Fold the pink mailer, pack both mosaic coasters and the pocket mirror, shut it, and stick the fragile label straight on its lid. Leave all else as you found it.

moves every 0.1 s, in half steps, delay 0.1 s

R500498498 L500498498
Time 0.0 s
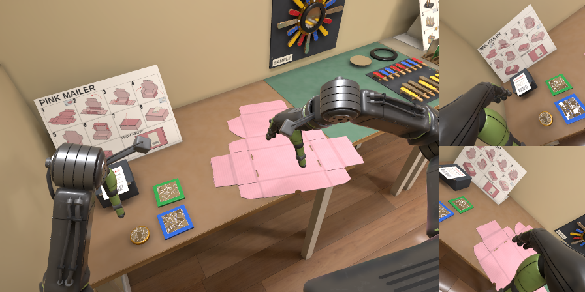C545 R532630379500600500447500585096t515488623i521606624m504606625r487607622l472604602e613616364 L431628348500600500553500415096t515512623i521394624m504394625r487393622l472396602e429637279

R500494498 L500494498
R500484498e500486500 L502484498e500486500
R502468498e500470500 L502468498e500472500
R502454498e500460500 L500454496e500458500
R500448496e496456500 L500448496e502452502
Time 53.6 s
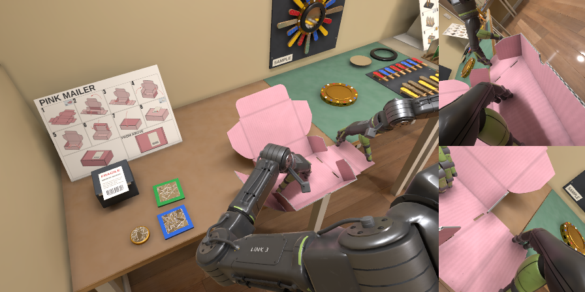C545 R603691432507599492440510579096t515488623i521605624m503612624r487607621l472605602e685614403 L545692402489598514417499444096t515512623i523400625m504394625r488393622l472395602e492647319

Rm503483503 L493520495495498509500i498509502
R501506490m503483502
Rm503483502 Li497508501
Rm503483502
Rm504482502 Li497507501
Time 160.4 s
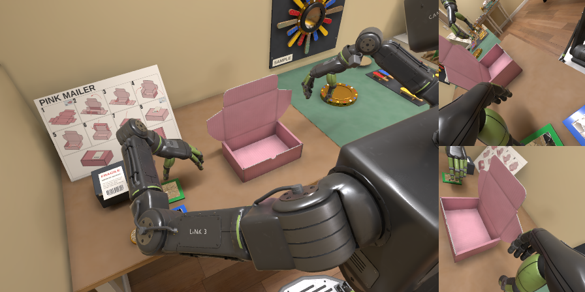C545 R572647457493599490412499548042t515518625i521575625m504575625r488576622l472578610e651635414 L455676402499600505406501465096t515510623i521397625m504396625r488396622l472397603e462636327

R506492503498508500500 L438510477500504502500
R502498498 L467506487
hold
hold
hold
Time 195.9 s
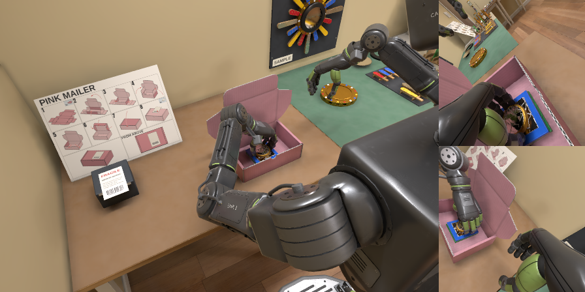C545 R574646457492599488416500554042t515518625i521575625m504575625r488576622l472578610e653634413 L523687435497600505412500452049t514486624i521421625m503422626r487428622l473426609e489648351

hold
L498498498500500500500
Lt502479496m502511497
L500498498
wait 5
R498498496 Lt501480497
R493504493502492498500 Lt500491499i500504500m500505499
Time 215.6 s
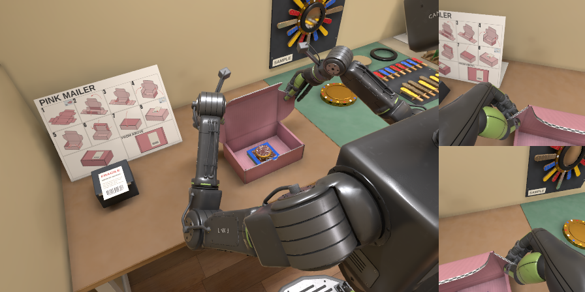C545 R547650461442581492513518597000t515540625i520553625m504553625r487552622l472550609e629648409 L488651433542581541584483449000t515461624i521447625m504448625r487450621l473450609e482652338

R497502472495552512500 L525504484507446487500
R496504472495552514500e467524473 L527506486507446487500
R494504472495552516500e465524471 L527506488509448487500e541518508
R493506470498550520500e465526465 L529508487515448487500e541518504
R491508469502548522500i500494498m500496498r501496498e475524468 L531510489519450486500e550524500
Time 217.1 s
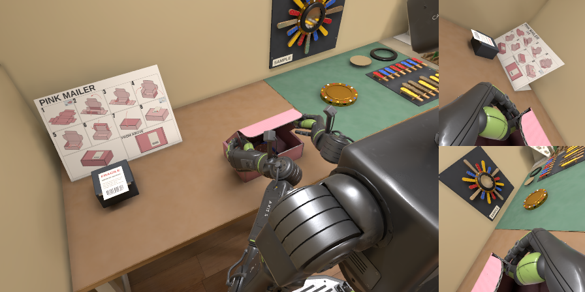C545 R550662442426525562567516573001t515539625i521554626m504556626r488553622l472550609e637669378 L502662419493523597598484511001t516462625i521447625m504446625r487449622l473450609e505672310

R506508495512486499500e533496489 L497516494505514510500
L500510498
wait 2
Rt502515495i500495498m501494498r500497498
Rt501505498i500498499m500498499r500499500 Lt501481493i500505498m500507497r501505498
Rt500499500i500501500m500501500r500501500l500501500
Rt500497500i500503500m500504500r500503500l500504500
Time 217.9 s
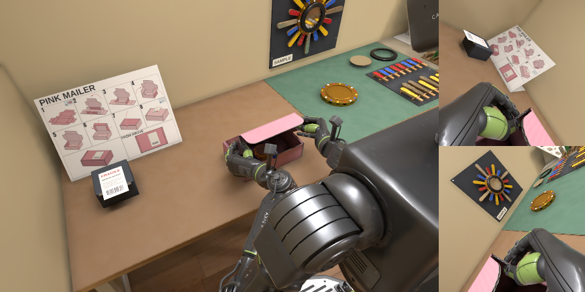C545 R551663442422521559562509578002t515538625i521554625m504555626r487554622l472550609e643668376 L502664417498519598599491504001t515463625i521447625m504446625r487449622l473450609e500670304

R498500500t500496500i500505500m500506500r500505500l500506500
Rt500484499i500517500m500518500r500519500l499518500
Ri500519499m500514499r500520500l499516501
Rt501490500i500514500m500509500r500512499
Ri500503500l501508500
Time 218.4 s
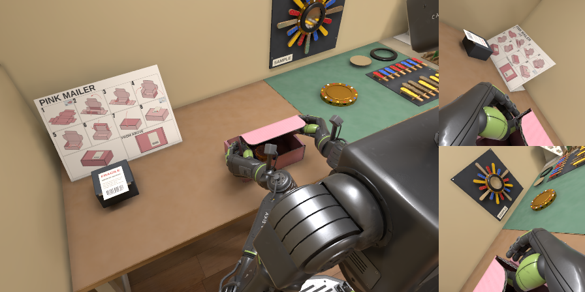C545 R551663442421520558561510579029t514525624i521569625m504570626r487570622l471566609e644668376 L502664417498519598599490504000t515462625i522447625m504447625r488449622l473450609e500670304

Rm500499500r500498500
hold
Rr500499500
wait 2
R502498496 Lt502481493i499504499r501506497
R508494481
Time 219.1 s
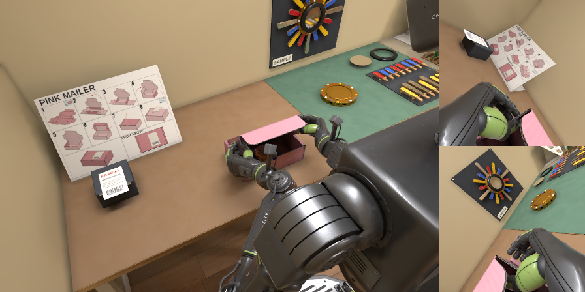C545 R551664442421520558561510579035t515522625i521572625m504571625r487572621l472574609e644668376 L502664417499519598599490503000t515462625i522447625m504447625r488449622l473450609e500670304

R517490464500502500500
R528488453500504500500
R536486457e532498475
R548488480e549486492
R555490507502498498500e561476509
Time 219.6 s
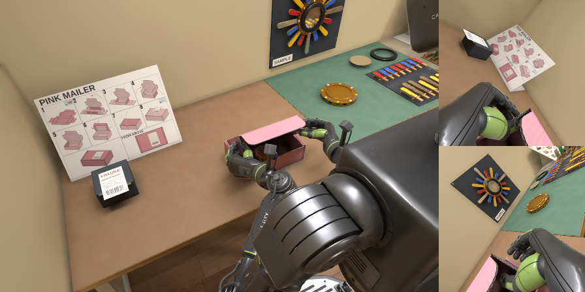C545 R557661433422521560562510578034t515522625i521572625m504571625r487572621l472574609e649669371 L502664417499519598599490503000t515462625i521447625m504447625r488449622l473450609e500670304

R545488526503490490500
R522480538504478482500
R495466555507464471500
R472458567511452461500e538418607
R458452572514444453500e527398622
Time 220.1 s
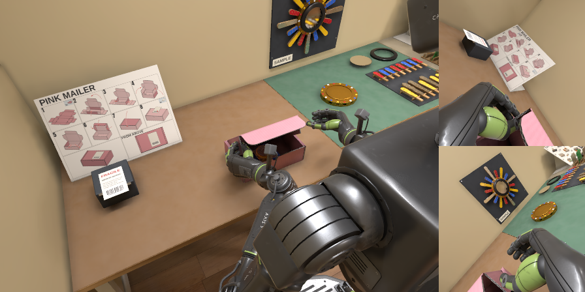C545 R564657440417529548550500587034t515522625i521572625m504571625r487572621l472574609e663658381 L502664417499519598599490503000t515462625i521447625m504447625r488449622l473450609e500671304

R452450567511440449500
R446450547505442445500
R436454524501448442500
R425462489494454436500
R414470458486460433500
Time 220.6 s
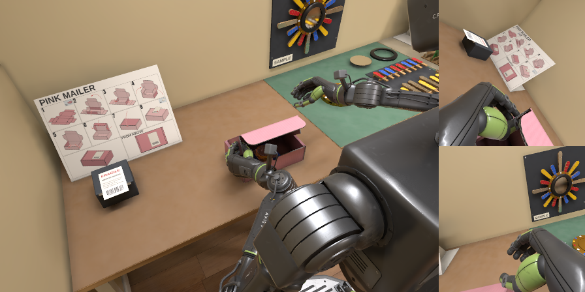C545 R552646453425566509497482598034t515522625i521572625m504571625r487572621l472574609e662632410 L502664417499519598599490503000t515462625i521447625m504447625r488449622l473450609e500670304

R408480432482464429500
R402484416481468425500e322424558
R406486412481470427500
R412490418482474431500
R434502434485480447500
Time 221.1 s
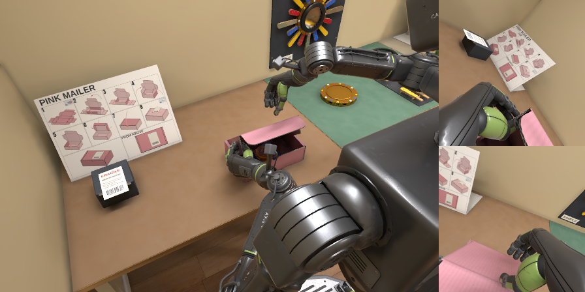C545 R530642435482596479463513592034t515522625i521572625m504571625r487572621l472574609e622612428 L502664417499519598599490503000t515462625i521447625m504447625r488449622l473450609e500671304

R454514452491486465500
R478528474494492480500 Lt503481493i500502499m501507497
R491534487497496492500
R500522496
R502506500 L502502502
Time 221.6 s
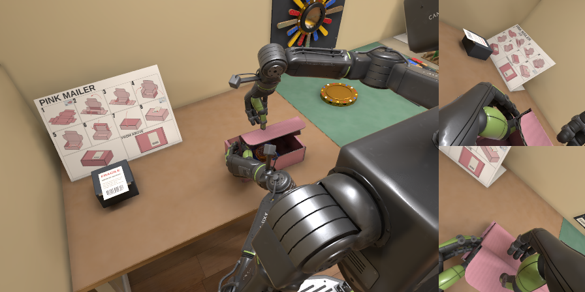C545 R519648424515594470459533585034t515522625i521572625m504571625r487572621l472574609e598608423 L502664417499519598599490503000t516462625i521447625m504447625r488449622l473450609e500671304

hold
hold
Rt500494500i500505500m500506500r500505500l500506500 Lt501486495m500505497r501504498
Rt500489500i500511500m500511500r500511500l500511500 Lt500495499i500501500m500502499r500501499
Ri500510500 Lt500501500i500499500m500499500r500499500l500499500
Lt500503500i500497500m500497500r500497500l500496500
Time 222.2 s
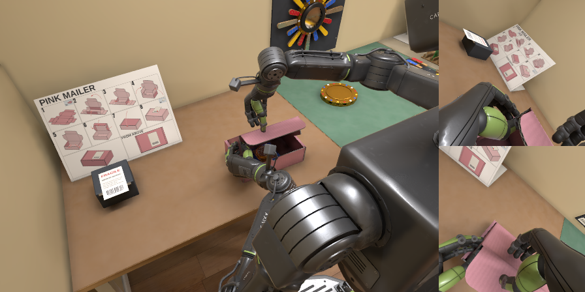C545 R519649424514595470459533585044t515518625i521576625m504576626r487577622l472579610e598608423 L502664417499519598599490503001t516462625i521447625m504447625r488449622l473450609e500671304

Lt500505500i500494500m500495500r500495500l499495500
Lt500517499i500482500m500485500r500479501l500478500
Lt500526500i500477501m500474500r498464499l499471501
Lt500534499i500465500m500465500r501460498l499464498
Lt500533499i500464499m500463500r501471500l499471495
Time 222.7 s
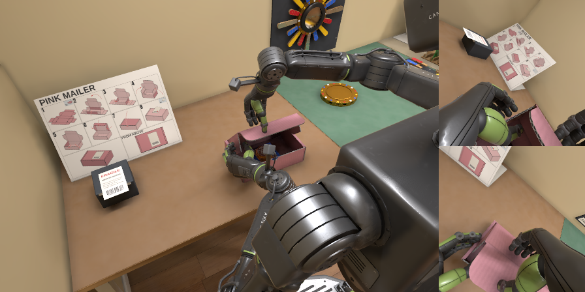C545 R519649424514594470459533585056t515511625i521582625m504582625r487583621l472584609e598608423 L502665418499520598599490503031t516478625i521431625m504432625r487428623l472430611e500670304

R502498498 Lt499523498r501483500l500479493
Ll501489495
Lr500495499l501494496
Lt500501500
hold
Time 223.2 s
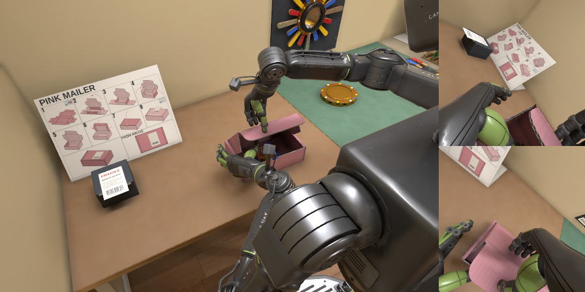C545 R519649424514594470459533585056t515512625i521582625m504582625r487583621l472584609e598608423 L502665418500520598599490503096t515511623i521395624m504395625r488397622l472398604e500670304

Rt500500499 Lr500499500
hold
hold
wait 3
Rt500500501 L504496496
L509494483500504500500
